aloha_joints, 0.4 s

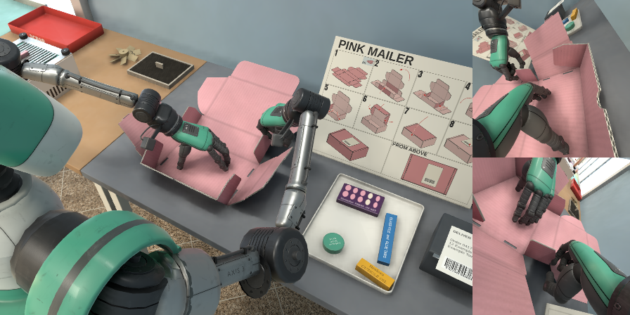R joints 61 21 -28 71 64 -83 -65, 640 -131 50, 22 -3 -97, 14 99 0, 5, tips 18 33 107, 18 63 109, 6 43 75, -10 40 66, -22 39 60. L joints 105 39 -112 106 81 -31 9, 496 8 14, 3 -4 -100, -47 88 -5, 96, tips 15 15 122, 21 -106 124, 4 -105 125, -13 -107 122, -28 -104 102. Torso joints 194. Base. Camera -38 -479 783, 57 40 -72, 54 -84 -5
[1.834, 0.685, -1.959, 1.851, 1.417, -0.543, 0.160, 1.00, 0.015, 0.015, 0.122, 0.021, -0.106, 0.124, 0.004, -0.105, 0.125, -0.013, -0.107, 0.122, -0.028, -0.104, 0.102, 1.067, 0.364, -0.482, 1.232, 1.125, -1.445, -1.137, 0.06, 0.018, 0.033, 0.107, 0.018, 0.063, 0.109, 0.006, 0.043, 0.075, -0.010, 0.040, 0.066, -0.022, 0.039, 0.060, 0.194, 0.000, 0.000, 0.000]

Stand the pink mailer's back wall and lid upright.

[1.807, 0.652, -1.974, 1.805, 1.440, -0.552, 0.134, 0.94, 0.016, -0.001, 0.126, 0.022, -0.106, 0.124, 0.002, -0.111, 0.126, -0.013, -0.107, 0.121, -0.028, -0.105, 0.102, 0.896, 0.478, -0.443, 1.589, 1.103, -1.392, -1.104, 0.04, 0.018, 0.033, 0.107, 0.018, 0.061, 0.107, 0.005, 0.043, 0.074, -0.010, 0.040, 0.066, -0.021, 0.039, 0.060, 0.192, 0.000, 0.000, -0.001]
